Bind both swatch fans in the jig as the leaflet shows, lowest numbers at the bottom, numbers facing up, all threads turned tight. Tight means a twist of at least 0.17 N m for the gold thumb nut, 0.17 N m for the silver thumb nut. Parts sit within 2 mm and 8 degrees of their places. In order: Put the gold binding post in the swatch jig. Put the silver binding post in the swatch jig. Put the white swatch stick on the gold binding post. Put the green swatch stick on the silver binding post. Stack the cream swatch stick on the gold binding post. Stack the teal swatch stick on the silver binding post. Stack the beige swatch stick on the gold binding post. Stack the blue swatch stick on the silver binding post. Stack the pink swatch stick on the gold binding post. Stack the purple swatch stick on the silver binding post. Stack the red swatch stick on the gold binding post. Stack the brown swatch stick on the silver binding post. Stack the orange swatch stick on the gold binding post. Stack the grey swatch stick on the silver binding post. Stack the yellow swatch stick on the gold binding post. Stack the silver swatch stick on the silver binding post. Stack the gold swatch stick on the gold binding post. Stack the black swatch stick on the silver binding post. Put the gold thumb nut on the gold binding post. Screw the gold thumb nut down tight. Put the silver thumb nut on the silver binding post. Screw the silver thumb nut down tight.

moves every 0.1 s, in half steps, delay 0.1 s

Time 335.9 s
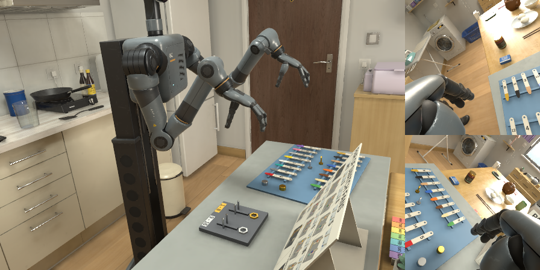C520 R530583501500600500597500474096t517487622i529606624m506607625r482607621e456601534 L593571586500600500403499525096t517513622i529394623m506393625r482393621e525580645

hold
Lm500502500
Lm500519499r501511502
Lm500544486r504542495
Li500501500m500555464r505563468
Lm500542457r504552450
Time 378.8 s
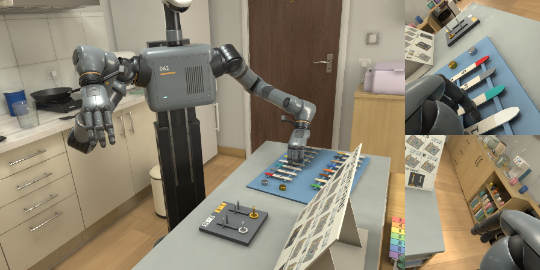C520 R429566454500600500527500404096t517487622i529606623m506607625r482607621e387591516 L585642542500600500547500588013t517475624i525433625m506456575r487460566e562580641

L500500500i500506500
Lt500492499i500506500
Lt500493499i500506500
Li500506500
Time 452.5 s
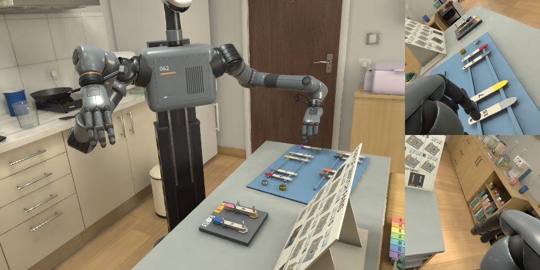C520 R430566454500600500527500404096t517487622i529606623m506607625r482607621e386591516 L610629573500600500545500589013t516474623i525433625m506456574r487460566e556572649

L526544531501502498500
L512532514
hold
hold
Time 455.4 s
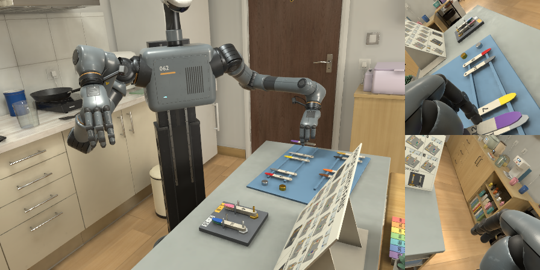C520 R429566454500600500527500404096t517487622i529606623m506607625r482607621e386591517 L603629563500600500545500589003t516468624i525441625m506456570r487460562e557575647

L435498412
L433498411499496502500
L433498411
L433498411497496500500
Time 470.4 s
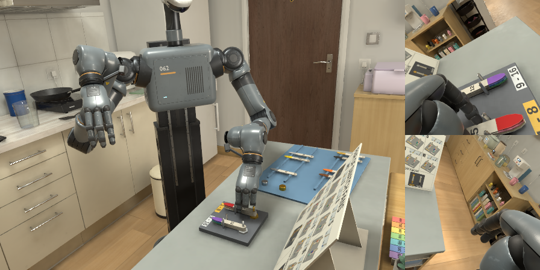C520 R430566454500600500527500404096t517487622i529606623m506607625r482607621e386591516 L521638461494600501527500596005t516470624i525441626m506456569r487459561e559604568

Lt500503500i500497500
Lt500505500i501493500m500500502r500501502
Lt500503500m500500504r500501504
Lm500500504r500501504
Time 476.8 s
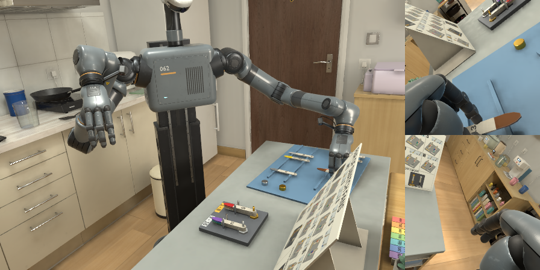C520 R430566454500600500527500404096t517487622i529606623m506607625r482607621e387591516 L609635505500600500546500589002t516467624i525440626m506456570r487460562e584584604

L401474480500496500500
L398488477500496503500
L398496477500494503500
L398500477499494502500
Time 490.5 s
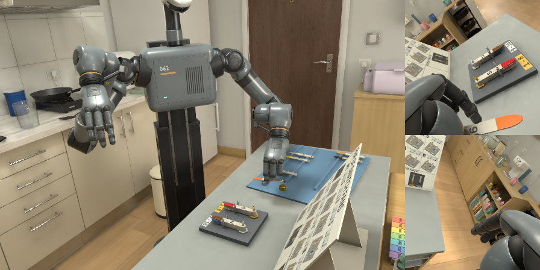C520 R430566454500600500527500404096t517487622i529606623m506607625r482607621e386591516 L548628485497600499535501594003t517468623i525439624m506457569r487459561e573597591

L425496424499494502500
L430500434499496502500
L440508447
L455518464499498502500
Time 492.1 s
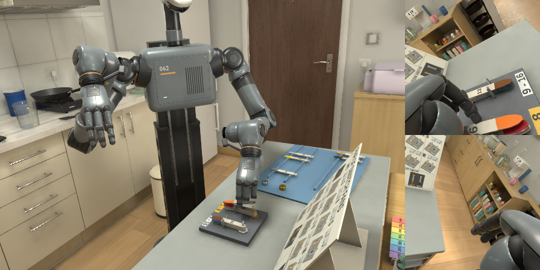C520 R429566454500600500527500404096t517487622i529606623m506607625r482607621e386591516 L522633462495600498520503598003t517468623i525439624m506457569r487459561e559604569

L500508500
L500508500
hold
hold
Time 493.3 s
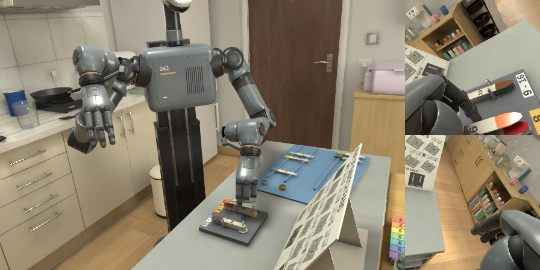C520 R430566454500600500527500404096t517487622i529606623m506607625r482607621e386591516 L522632462495600498520503598003t517468623i525439625m506457569r487459561e559604568

hold
L504498498509508505500
L507498498519514508500
L505500497521514509500
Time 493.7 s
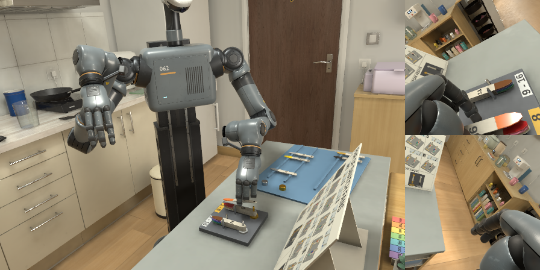C520 R429566454500600500527500404096t517487622i529606623m506607625r482607621e386591516 L522632462494600501522501597003t517468623i525440624m506457569r487459561e559604567

L503502497518512507500
hold
hold
hold
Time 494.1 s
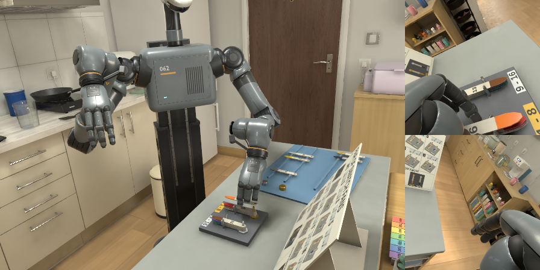C520 R430566454500600500527500404096t517487622i529606623m506607625r482607621e386591516 L523632462490599513530490595003t517468623i525440624m506457569r487459561e561601562

hold
L500498500505498494500
L498496499510498488500
L497498497510498488500
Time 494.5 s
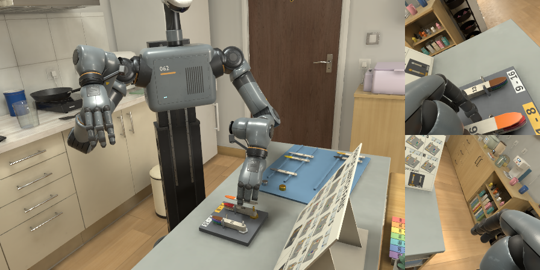C520 R430566454500600500527500404096t517487622i529606623m506607625r482607621e386591516 L523632462491599514530490595003t517468623i525440624m506457569r487459561e561600561

L497502497506498492500
hold
L500500500501500498500
hold
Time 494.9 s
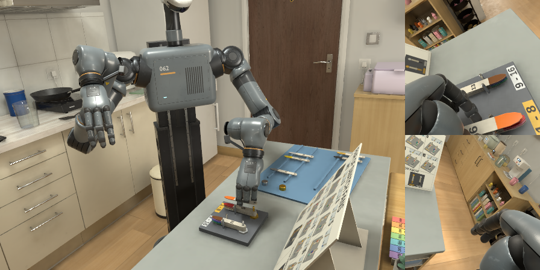C520 R429566454500600500527500404096t517487622i529606623m506607625r482607621e386591516 L523632462498598520528482594003t517468623i525440624m506457569r487459561e560599557

hold
L496504499504500495500
L493508497505498491500
L495508496
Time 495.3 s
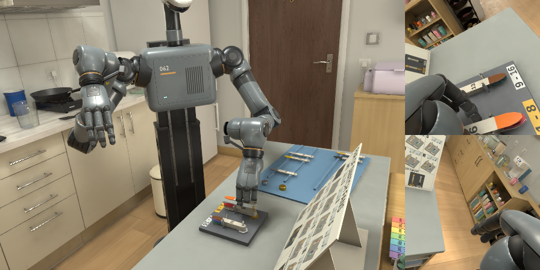C520 R430566454500600500527500404096t517487622i529606623m506607625r482607621e386591516 L523632462499598520528481594003t517468623i525440624m506457569r487459561e560599556

L497508497
L500508500
L502508501
hold
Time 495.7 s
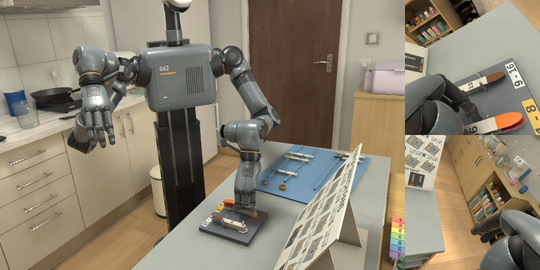C520 R430566454500600500527500404096t517487622i529606623m506607625r482607621e386591516 L522634461502597522526478594003t517468623i525440624m506457569r487459561e559599555

hold
hold
L499500502
L499502502
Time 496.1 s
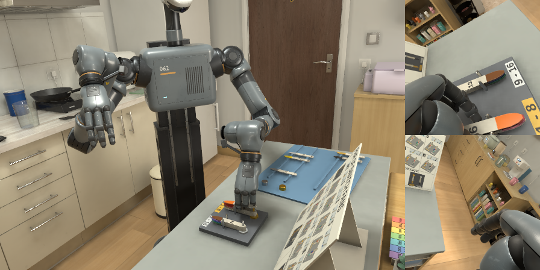C520 R430566454500600500527500404096t517487622i529606623m506607625r482607621e386591516 L522635461502597522526478594003t517468623i525440624m506457569r487459561e559599555

hold
L500504500
hold
hold
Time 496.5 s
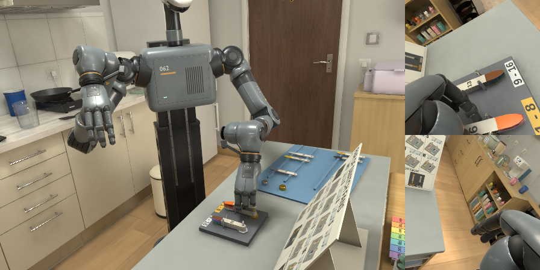C520 R430566454500600500527500404096t517487622i529606623m506607625r482607621e386591516 L522636461502597522526478594003t517468623i525440624m506457569r487459561e559599556

hold
L500506500
L500512500
hold
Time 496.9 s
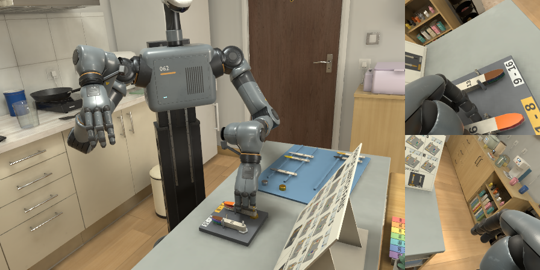C520 R430566454500600500527500404096t517487622i529606623m506607625r482607621e386591516 L522636461502598522526478594003t517468623i525440624m506457569r487459561e559599556

L502504501
hold
hold
Lt500498500
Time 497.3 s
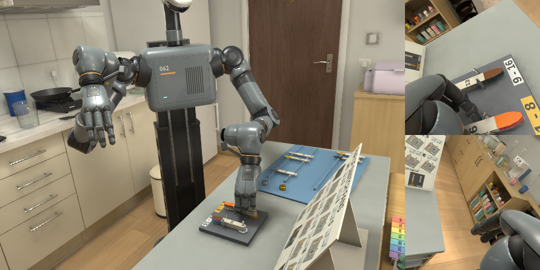C520 R429566454500600500527500404096t517487622i529606623m506607625r482607621e386591516 L522637461502598522526478594003t517468623i525439624m506457569r487459561e559599556

Lt500499500i500501500
Lt500501500i500499500
Lt500502500
Lt500502500i500498500
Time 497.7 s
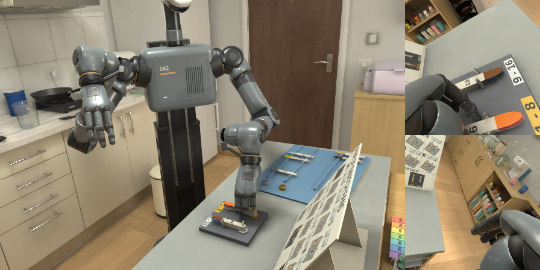C520 R429566454500600500527500404096t517487622i529606623m506607625r482607621e386591516 L522637461502598522526478594004t517469623i525438625m506457569r487459561e559599556

Lt500503500i500497500
Lt500503500i500496500
Lt500503500
Lt500503500m500500503r500501503
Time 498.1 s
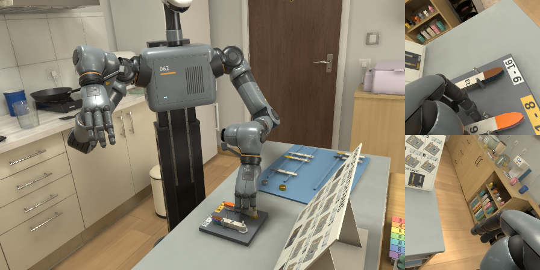C520 R430566454500600500527500404096t517487622i529606623m506607625r482607621e386591516 L522637461502597522526478594009t517471623i525436624m506457569r487459561e559599556

Li500499500m500500504r500501504
Lm500500504r500501504
Li500499500m500500503r500500503
L500494500
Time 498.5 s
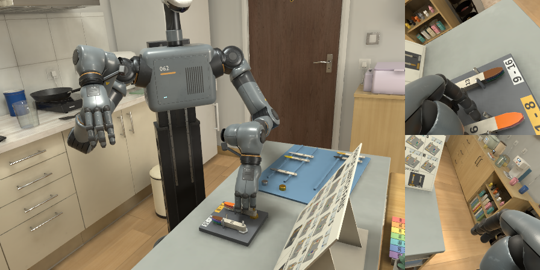C520 R430566454500600500527500404096t517487622i529606623m506607625r482607621e386591516 L522637461502597522526478594012t517474623i525434624m506457573r487460565e559599556

L505468507
L513444518498502499500
L533454545497504500500
L555478569494506501500
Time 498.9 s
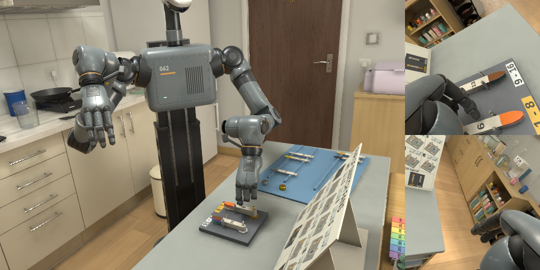C520 R429566454500600500527500404096t517487622i529606623m506607625r482607621e386591516 L523631463502598521527479594013t517474623i525433624m506457574r487460567e561599557

L565494583493508502500
L566500584493508502500
L565502583493508502500
L563500581493508502500
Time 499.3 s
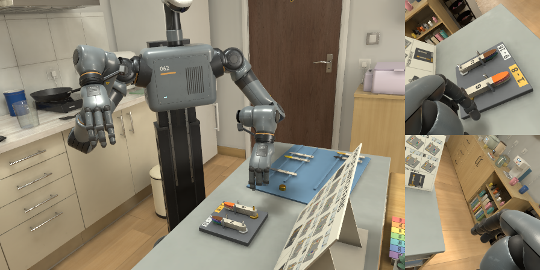C520 R430566454500600500527500404096t517487622i529606623m506607625r482607621e387591516 L538628481502599515532485593013t517474623i525433624m506457574r487460567e570600576

L561500580493508502500e519484605
L565502583494508501500e512478607
L563502584494508501500e507472606
L563500581493508502500e501466604
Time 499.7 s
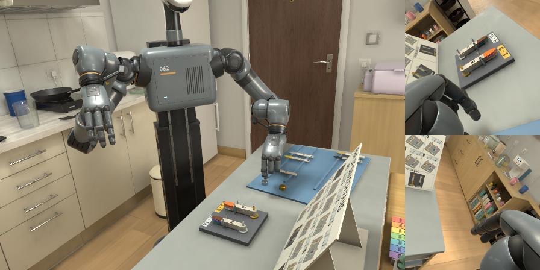C520 R430566454500600500527500404096t517487622i529606623m506607625r482607621e387591516 L551628499502600509538491592013t517474623i525433624m506457574r487460567e574596599

L563500581493508502500e494462600
L561504580494508501500e485462593
L561512577494506501500
L555522569494506501500
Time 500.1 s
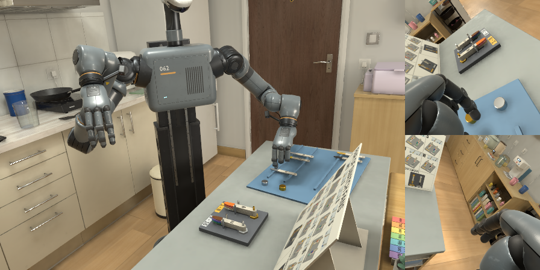C520 R430566454500600500527500404096t517487622i529606623m506607625r482607621e387591516 L565629516501600503544497590013t517474623i525433624m506457574r487460567e572588621

L540536550496504502500
L522542528499502502500
L510530510500502500500
hold
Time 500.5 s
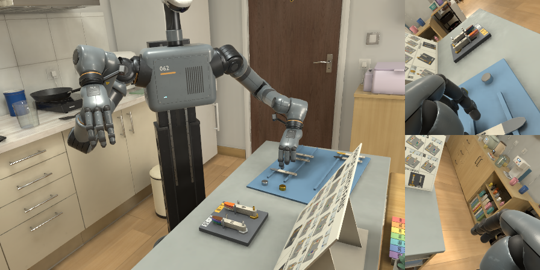C520 R430566454500600500527500404096t517487622i529606623m506607625r482607621e386591516 L572635525500600500546500589013t517474623i525433624m506457574r487460567e568584632

L500500500
hold
hold
hold
L500516500
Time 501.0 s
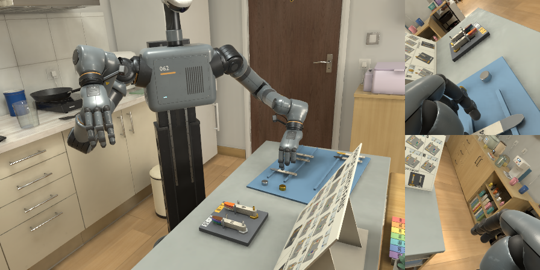C520 R430566454500600500527500404096t517487622i529606623m506607625r482607621e386591516 L572636525500600500546500589013t517474623i525433624m506457574r487460567e568584632

L501530498500502500500
L501530498
L500522500
L500512500
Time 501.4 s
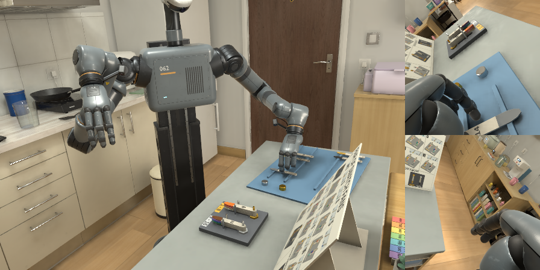C520 R429566454500600500527500404096t517487622i529606623m506607625r482607621e386591516 L572640525500600500547500588013t517474623i525433624m506457574r487460567e567585631

hold
hold
hold
Lt500496500i500503500
L500500500
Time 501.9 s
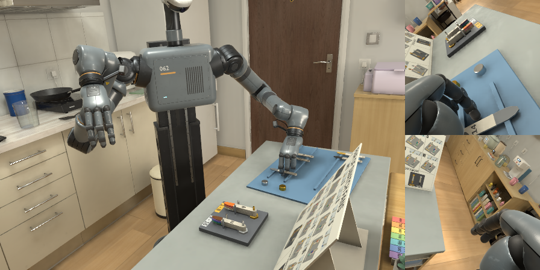C520 R430566454500600500527500404096t517487622i529606623m506607625r482607621e386591516 L572642525500600500547500588013t517475623i525433624m506457574r487460567e567585631

Lt500495500i500503500
Lt500496500i500503500
Lt500496500i500503500
Lt500496500i500503500
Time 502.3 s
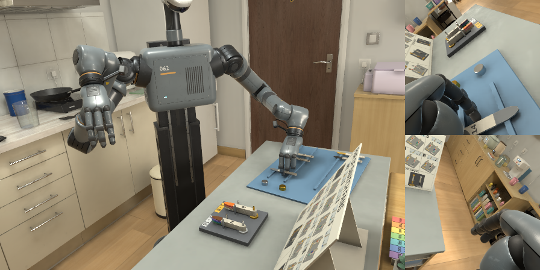C520 R430566454500600500527500404096t517487622i529606623m506607625r482607621e386591516 L572642525500600500547500588008t517471624i525436625m506457574r487460567e567585631

Lt500495500i500504500
L498496499t500495500i500504500
L493478492t500499499i500499500
L487456482500498500500t501496499i500503499m500500499r500500499
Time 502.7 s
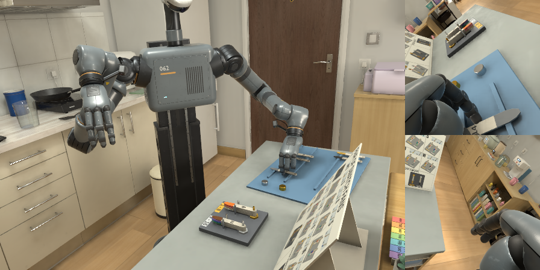C520 R430566454500600500527500404096t517487622i529606623m506607625r482607621e386591516 L572642525500600500547500588004t517469624i525439625m506457574r487460567e567585631

L473446460500496500500m500500497r500500497
L458448438499494502500i500505499
L446458423499494502500m500500497r500500497
L443472418499494502500m500500497r500499498
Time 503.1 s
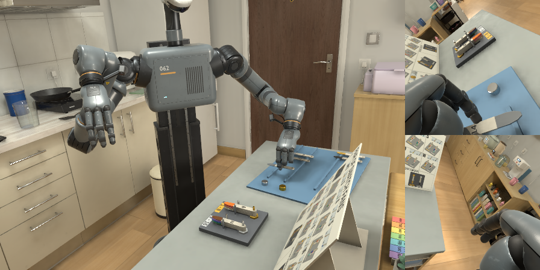C520 R430566454500600500527500404096t517487622i529606623m506607625r482607621e386591516 L566632517499600500545501590003t517467624i525439625m506457572r487460564e570587625

L440484416499494502500t501496499r500499498e506540415
L440492418499494502500e497540411
L438496417499494502500e493538410
L440496416499494502500e487532408
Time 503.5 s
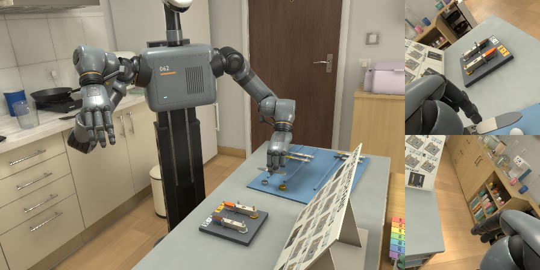C520 R430566454500600500527500404096t517487622i529606623m506607625r482607621e386591516 L554628499499600500540501591003t516467624i525440625m506457569r487459562e572595607

L440496416499494502500
L440496416499494502500
L438498417499494502500
L438498417499494502500
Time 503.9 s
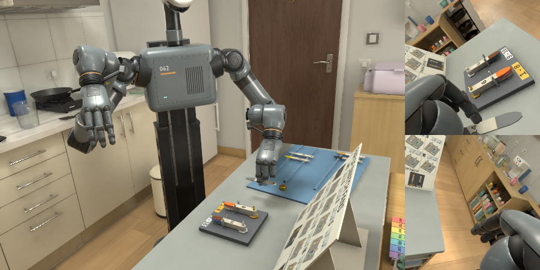C520 R430566454500600500527500404096t517487622i529606623m506607625r482607621e386591516 L540627480498600500536501593002t517467624i525440625m506457569r487459562e569601587

L440496416499494502500
L440496416497494500500
L440498416497492500500
L441500420497492503500
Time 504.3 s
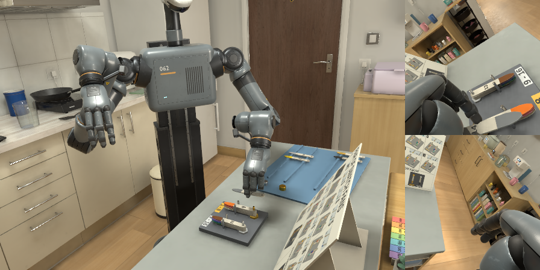C520 R430566454500600500527500404096t517487622i529606623m506607625r482607621e386591516 L527627462497600500532501595002t517467624i525440625m506457569r487459562e562602567

L447506432
L453516447497496500500
L467524468
L477526487
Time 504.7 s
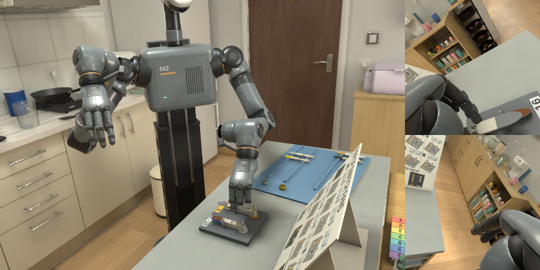C520 R429566454500600500527500404096t517487622i529606623m506607625r482607621e386591516 L516628448496600499528502596002t517467624i525440625m506457569r487459562e553600553

L490518497
hold
hold
hold
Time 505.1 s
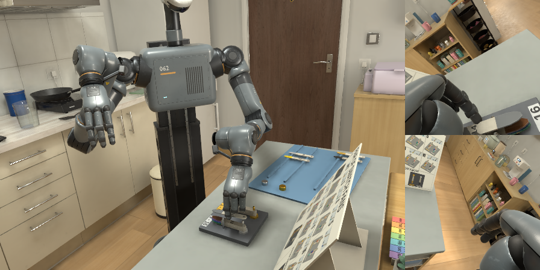C520 R429566454500600500527500404096t517487622i529606623m506607625r482607621e386591516 L512632445496600498527503596002t517467624i525440625m506457569r487459562e551601551

L497506497502500501500
L493510497
L494510498
L498508499
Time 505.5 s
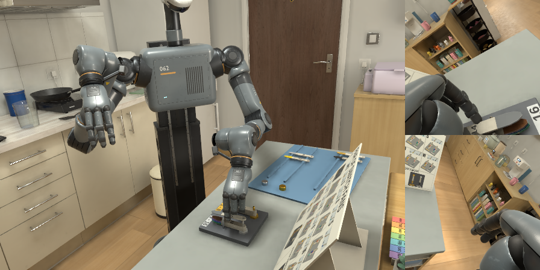C520 R430566454500600500527500404096t517487622i529606623m506607625r482607621e386591516 L511633445496600499527502596002t517467624i525440625m506457569r487459562e550601551

L502508501
L502508501
hold
hold
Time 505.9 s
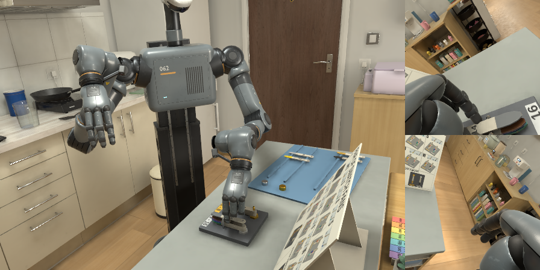C520 R430566454500600500527500404096t517487622i529606623m506607625r482607621e386591516 L511635445496600499527502596002t517467624i525440625m506457569r487459562e550601551

hold
L500500500
L501502498
hold
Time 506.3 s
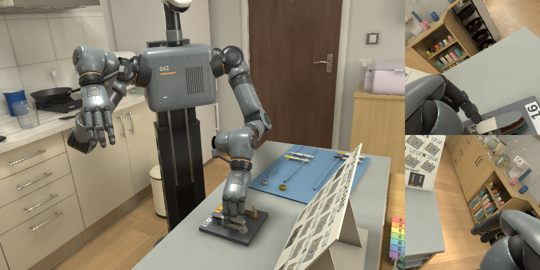C520 R430566454500600500527500404096t517487622i529606623m506607625r482607621e386591516 L511635445496600499527502596002t517467624i525440625m506457569r487459562e550601551

L500502500
hold
hold
hold
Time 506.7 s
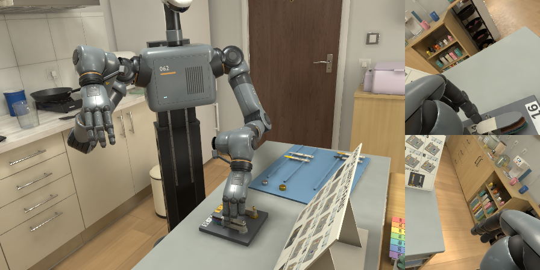C520 R430566454500600500527500404096t517487622i529606623m506607625r482607621e386591516 L511635444496600499527502596002t516467624i525440625m506457569r487459562e550601551

L500508500
L502514501
hold
hold
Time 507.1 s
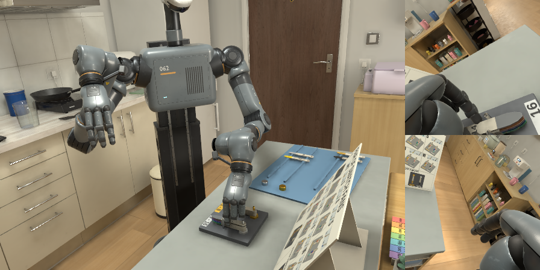C520 R430566454500600500527500404096t517487622i529606623m506607625r482607621e386591516 L511637444496600499527502596003t516467624i525440625m506457569r487459562e550601552

L500500500
hold
Lt501498500i500503499
Lt500499500i500501500
Lt500501500i500499500
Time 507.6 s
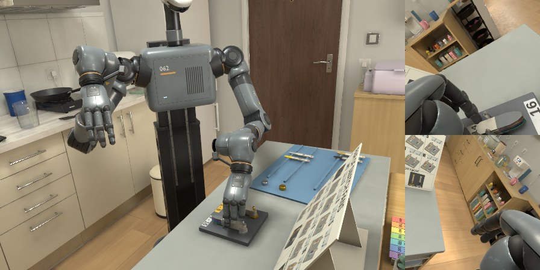C520 R430566454500600500527500404096t517487622i529606623m506607625r482607621e386591516 L511637444496600499527502596003t516468624i525440625m506457569r487459562e550601552

Lt500501500i500498500
Lt500502500i500498500
Lt500503500i500497500
Lt500506500i500495500m500500501r500500501
Lm500500503r500501503
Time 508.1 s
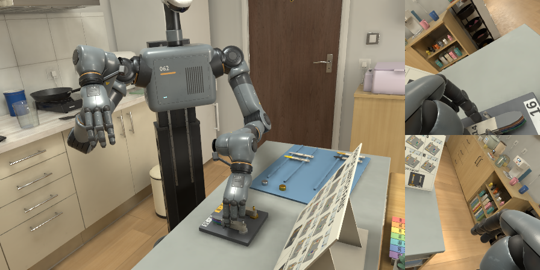C520 R430566454500600500527500404096t517487622i529606623m506607625r482607621e386591516 L511637444496600499527502596006t516469624i525437625m506457569r487459562e550601552

Lm500500504r500501504
Lm500500504
Lr500500502
hold
